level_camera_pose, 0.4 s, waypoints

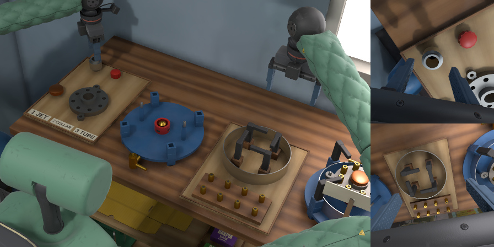R 316 930 1114, 0 100 0, 88 0 -47, 110. L -256 1104 1510, 0 100 0, 37 0 -93, 61. Camera 1188, 3 69 73, 100 -4 0
R579732529500600500588500453110 L436776627500600500537500407061

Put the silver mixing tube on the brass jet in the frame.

L436789627
